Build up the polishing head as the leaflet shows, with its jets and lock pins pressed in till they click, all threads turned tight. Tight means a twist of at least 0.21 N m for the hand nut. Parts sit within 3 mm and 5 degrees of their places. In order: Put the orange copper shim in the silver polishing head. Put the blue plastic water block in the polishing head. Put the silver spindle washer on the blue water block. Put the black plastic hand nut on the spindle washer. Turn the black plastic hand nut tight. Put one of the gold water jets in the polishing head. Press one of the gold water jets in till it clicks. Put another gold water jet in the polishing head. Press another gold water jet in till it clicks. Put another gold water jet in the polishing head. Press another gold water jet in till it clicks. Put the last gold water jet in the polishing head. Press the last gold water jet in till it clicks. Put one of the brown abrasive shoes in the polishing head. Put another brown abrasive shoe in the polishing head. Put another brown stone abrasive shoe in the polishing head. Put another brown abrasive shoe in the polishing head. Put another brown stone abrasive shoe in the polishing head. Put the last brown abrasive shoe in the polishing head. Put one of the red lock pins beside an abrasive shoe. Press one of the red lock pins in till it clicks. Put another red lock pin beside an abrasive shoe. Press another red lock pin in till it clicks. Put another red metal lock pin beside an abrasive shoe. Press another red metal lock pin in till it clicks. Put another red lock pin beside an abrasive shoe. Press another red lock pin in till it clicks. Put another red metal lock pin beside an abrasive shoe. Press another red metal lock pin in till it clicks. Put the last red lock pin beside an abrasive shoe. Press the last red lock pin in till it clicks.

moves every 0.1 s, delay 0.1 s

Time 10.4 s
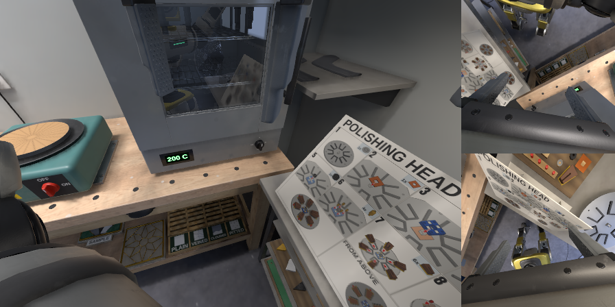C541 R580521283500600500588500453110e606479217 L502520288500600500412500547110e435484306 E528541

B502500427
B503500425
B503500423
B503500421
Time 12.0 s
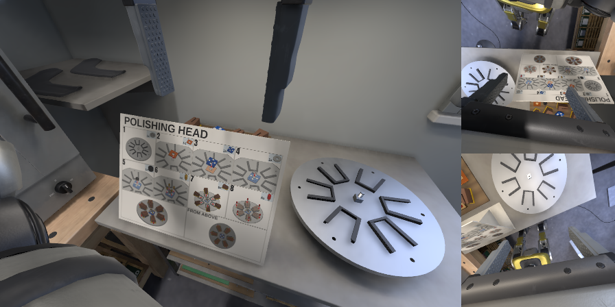C541 R580521283500600500588500453110e606479221 L502520288500600500412500547110e432484303 E528541

B503500414
B504500415
B504500416
B503500417
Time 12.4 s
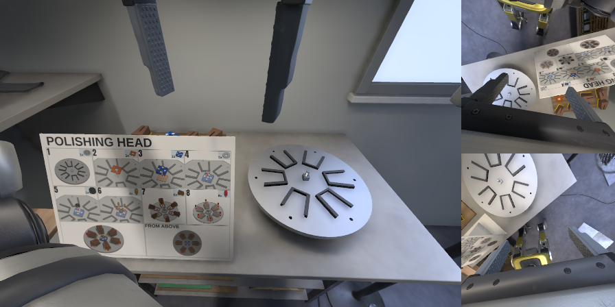C541 R580521283500600500588500453110e606479220 L502520288500600500412500547110e432484303 E528541

B503500418
B503500419
B503499420
B503499422
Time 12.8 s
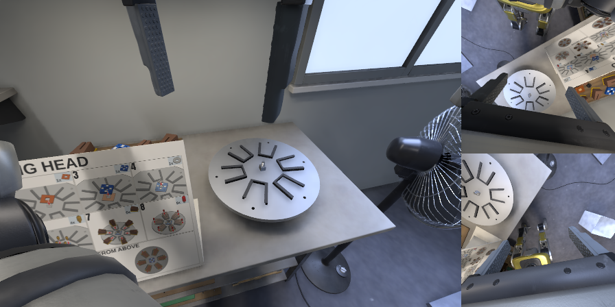C541 R580521283500600500588500453110e606479220 L502520288500600500412500547110e432484304 E528541

B503500424
B503500426
B503500428
B502500430
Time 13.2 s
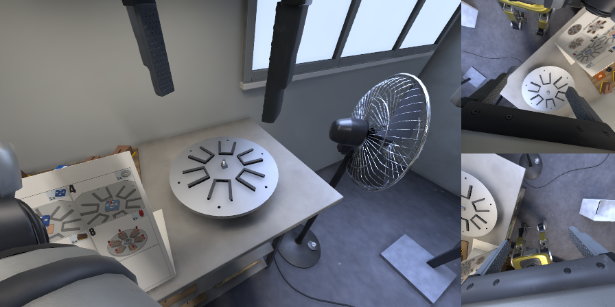C541 R580521283500600500588500453110e606479220 L502520288500600500412500547110e433484304 E528541

B502500433
B503500436
B503500438
B502500440
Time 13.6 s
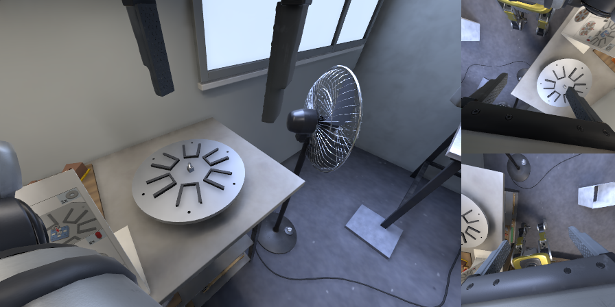C541 R580521283500600500588500453110e606479220 L502520288500600500412500547110e433484304 E528541

B502500443
B502500447
L499500500 B502499450
B502499453
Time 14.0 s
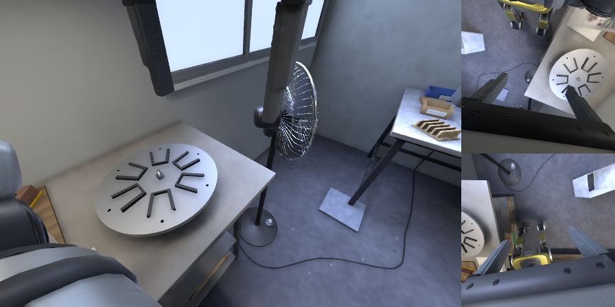C541 R580521283500600500588500453110e606479219 L502520288500600500412500547110e433484304 E528541

R500500500 B502500456
B501500460
B501500463
B501500467
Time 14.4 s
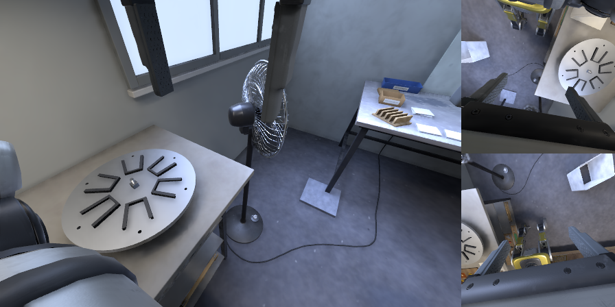C541 R580521283500600500588500453110e606479219 L502520288500600500412500547110e434484305 E528541

R500500500 B501500470
B501500474
B501500478
B501500482
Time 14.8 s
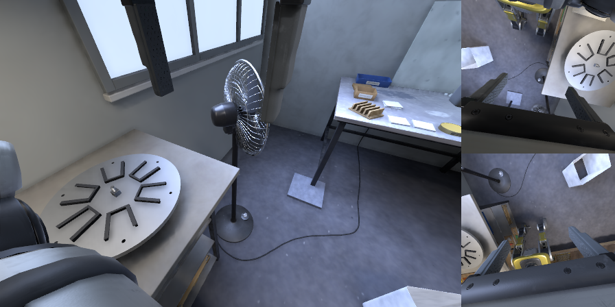C541 R579521283500600500588500453110e606479217 L502520288500600500412500547110e435484306 E528541

R499500501 B501500485
B500500489
L499500500 B500500493
hold
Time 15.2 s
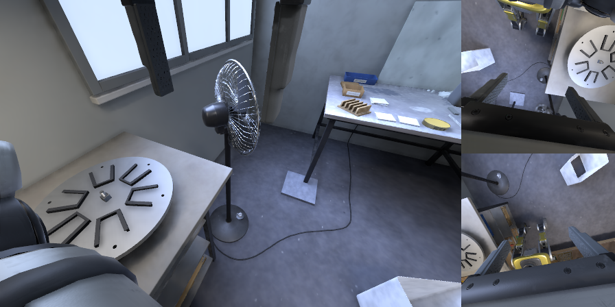C541 R579521284500600500588500453110e606479218 L502520288500600500412500547110e435484306 E528541

B494500500
B480500500
B464500500
B452500500
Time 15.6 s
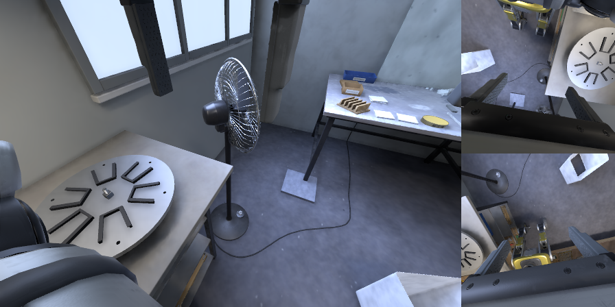C541 R579521284500600500588500453110e605479217 L502520288500600500412500547110e434484305 E528541

B446500500
L500500500 B447500500
B455500500
B467500500
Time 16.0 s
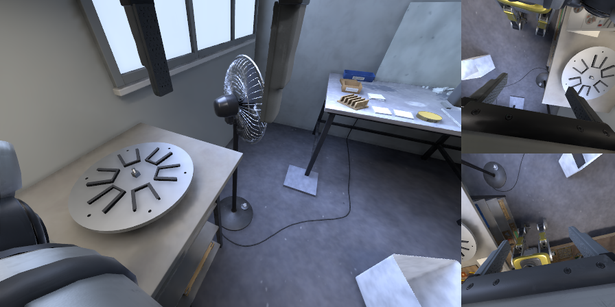C541 R579521284500600500588500453110e607479220 L502519288500600500412500547110e436485308 E528541

B483500500
B497500506
B502500521
B502500538
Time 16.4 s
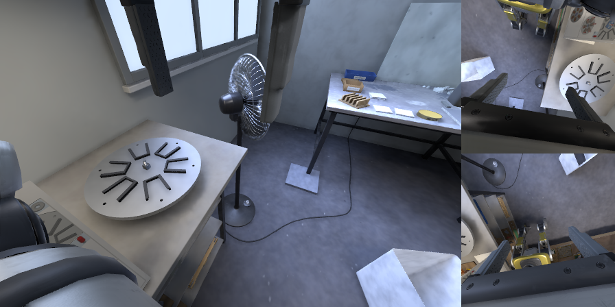C541 R579521284500600500588500453110e605479217 L502520288500600500412500547110e434484306 E528541

B500500551
R498499499 B500500554
L499500500 B500500548
B500500535
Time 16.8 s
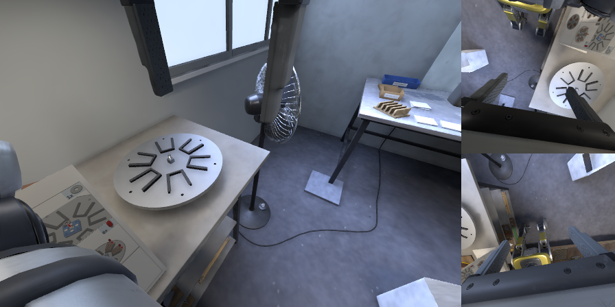C541 R579521284500600500588500453110e606479216 L502520288501600500412500547110e437485307 E528541

L501500500 B499500516
R501500499
hold
L501500500
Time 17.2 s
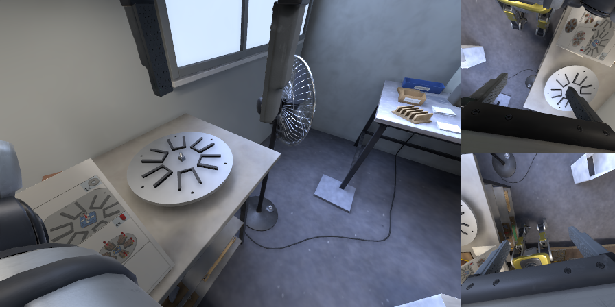C541 R579521284500600500588500453110e606479218 L502520288500600500412500547110e435485306 E528541

hold
hold
hold
hold
hold
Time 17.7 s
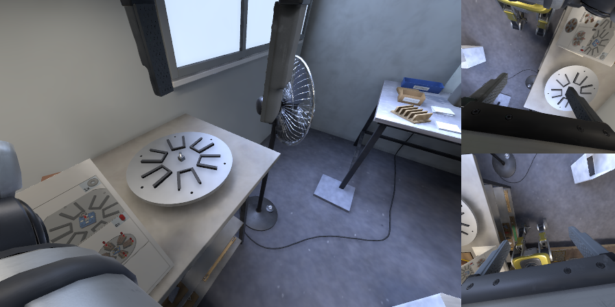C541 R579521284500600500588500453110e606479218 L502520288500600500412500547110e435485306 E528541

L500500502499499499500
L500500506498497498500
L500499511496494496500e493511507
L499499515495491494500e490517510
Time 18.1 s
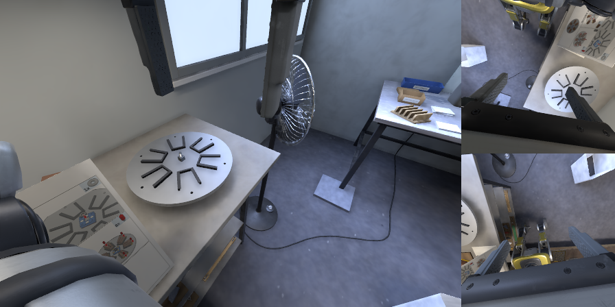C541 R579521284500600500588500453110e606479218 L502519290503600498410503544110e434485306 E528541

L497500520494488493500e486522511
L495502525492485492500e483526510
L493504530490482491500e479531509
L490506535489478491500e477534507
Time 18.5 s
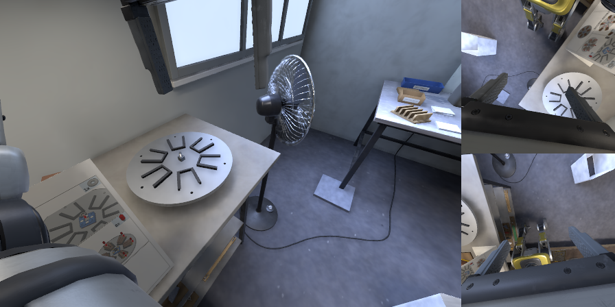C541 R579521284500600500588500453110e606479218 L500520300515598489405518524110e428495311 E528541

L485510540488475491500e474537503
L478515543488472492500e471539498
L471519545487468494500e470540493
L464525545486465496500e469537486
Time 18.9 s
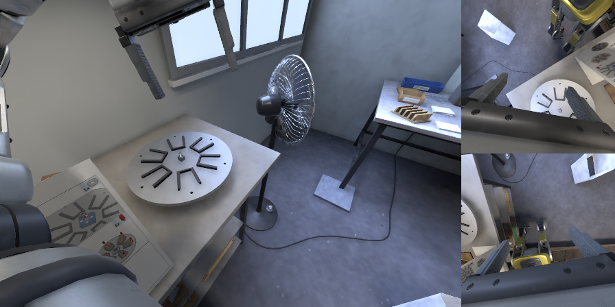C541 R579521284500600500588500453110e606479218 L492525317534592481407531481110e417511312 E528541

L455531544485463498500e467537479
L446535541485462499500e467532472
L437538535486460502500e468525465
L430539527486459505500
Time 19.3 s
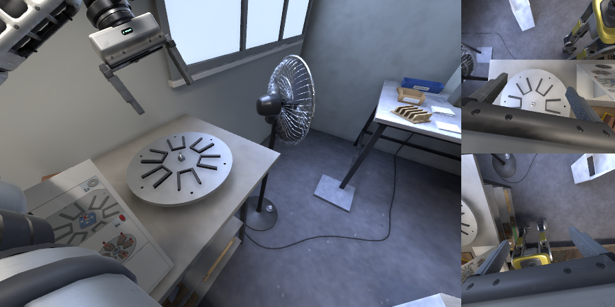C541 R579521284500600500588500453110e606479218 L471539336548586484435522427110e402527303 E528541

L424538518487459507500
Re500500501 L419535508488460509500e477504455
L416530499488461511500e482495455
L416523490489462513500e485490454
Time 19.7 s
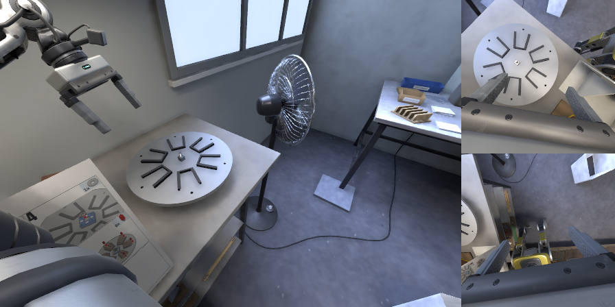C541 R579521284500600500588500453110e606479218 L437555342545589495489500401110e391533284 E528541

L419515483491465514500e490486458
L424508478492468515500e494481461
L431501474493471515500e497481465
L439495473495474514500e500478467
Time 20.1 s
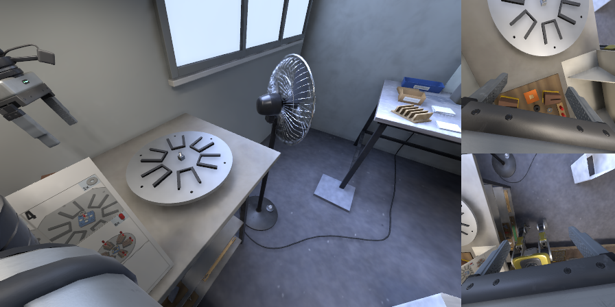C541 R579520284500600500588500453110e606479218 L398560333523597501547490412110e386524262 E528541

L447491473496477513500e502479473
L456488475497481512500e503482478
L466488479497485510500e504484483
L475490484498488508500e504486488
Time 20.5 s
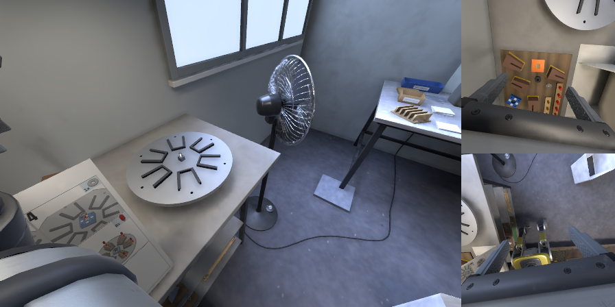C541 R579521284500600500588500453110e606479218 L378556322505600501572497431110e387516252 E528541

L483493489499492505500
L491496495500496503500
hold
L500500500
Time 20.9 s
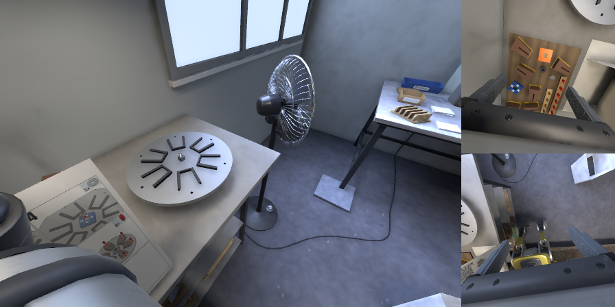C541 R579521284500600500588500453110e606479218 L374554319500600500578501437110e388514249 E528541

hold
hold
Le501495500
Le505484499
Le509474499
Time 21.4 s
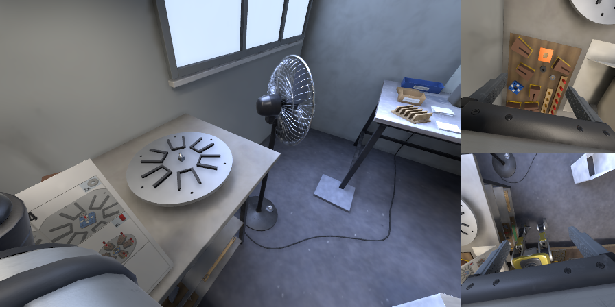C541 R579521284500600500588500453110e606479218 L374554319500600500577500437110e388513249 E528541

Le511471500
Le512471501
Le514471503
Le515472505
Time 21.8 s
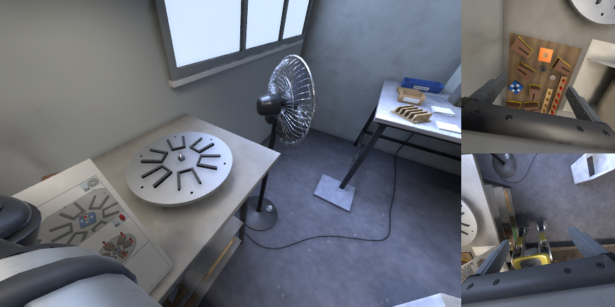C541 R579521284500600500588500453110e606479218 L374554319500600500577500437110e394498249 E528541

Le516473507
Le517474509
Le517476511
Le518478512
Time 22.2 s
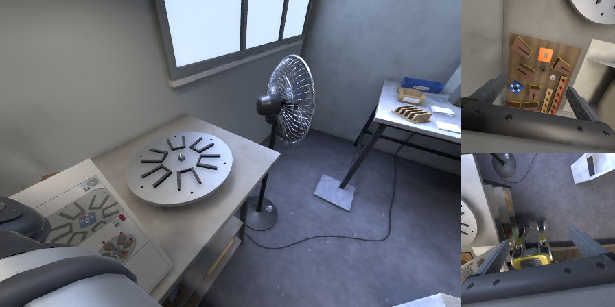C541 R579521284500600500588500453110e606479218 L374554319500600500577500437110e399489252 E528541

Le518480514
Le513486510
hold
hold
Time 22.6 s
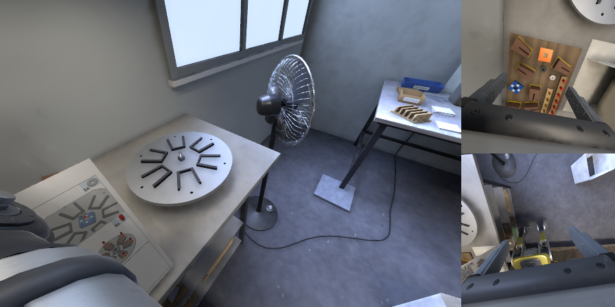C541 R579521284500600500588500453110e606479218 L374554319500600500577501437110e407481257 E528541

L502511499499500500496e494506498
L505525500499500500486e488512497
L507542500
L508556500500499500490
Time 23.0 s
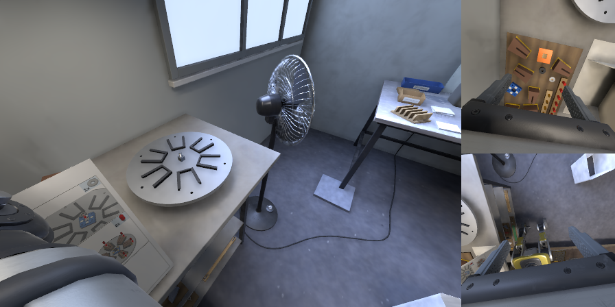C541 R579521284500600500588500453110e606479218 L375561319500600500577500437096e404483256 E528541

L510563500
L511565500500499500489
L511565499
L510563499500499500497
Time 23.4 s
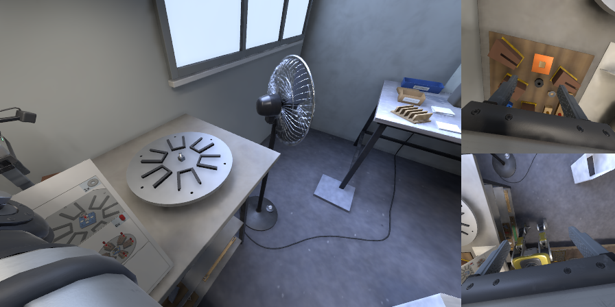C541 R579521284500600500588500453110e606479218 L380593318500600499578500438075e398493265 E528541

L508553500
L506539500500499500500
L503521500
L501507500
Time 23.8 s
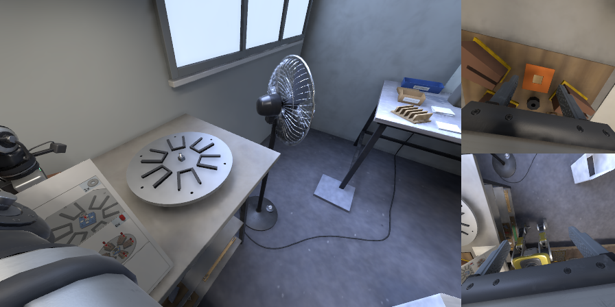C541 R579521284500600500588500453110e606479218 L383610318500600499579499439072e395500273 E528541

hold
hold
hold
L499509500
L499516500501500500500
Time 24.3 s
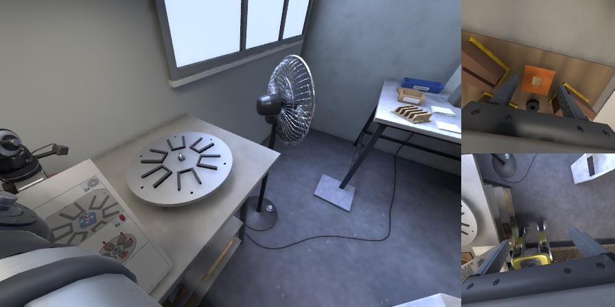C541 R579521284500600500588500453110e606479218 L383611318500600499579499439072e394502274 E528541

L499512500
hold
hold
hold
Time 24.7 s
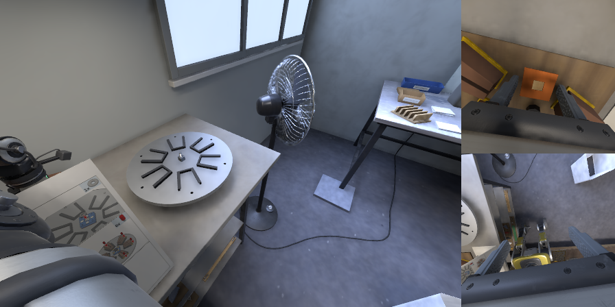C541 R579521284500600500588500453110e606479218 L383615318500600500579500439072e394504275 E528541

L500500501500500500495
hold
L500500500500500500495
hold
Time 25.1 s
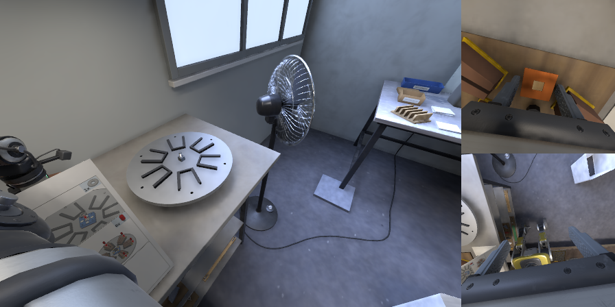C541 R579521284500600500588500453110e606479218 L383615319500600500579500439062e394504275 E528541

L500500500500500500495
L500500500
L500500500500500500495
hold
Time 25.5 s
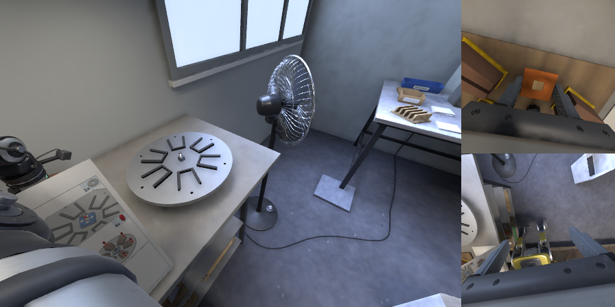C541 R579521284500600500588500453110e606479218 L383615319500600500579500439058e394504275 E528541

L500498500
L500489500
L502476501
L513462507
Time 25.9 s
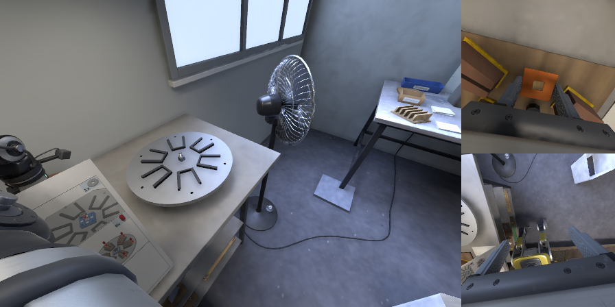C541 R579521284500600500588500453110e606479218 L383613318500600500579500439058e394502274 E528541

L526453513
L538455519
L547461524
L551467527
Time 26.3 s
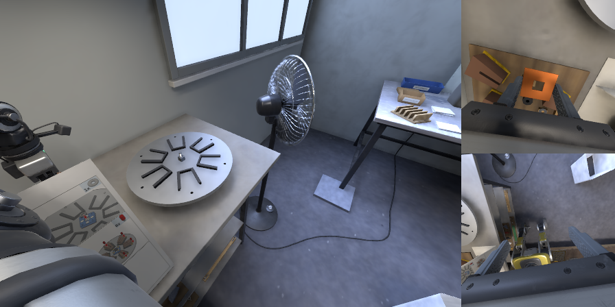C541 R579521284500600500588500453110e606479218 L395593325500600500579500439058e401490272 E528541

L553471529
L556478530
L559485530
L560494531
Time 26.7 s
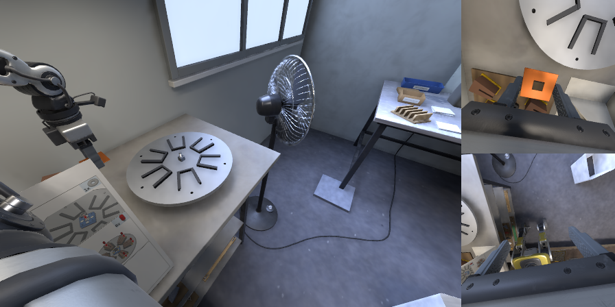C541 R579521284500600500588500453110e606479218 L419582338499600500579500439058e407487281 E528541

L560503532e522506542
L558511532e529507546
L557517531501499499500
L551520528
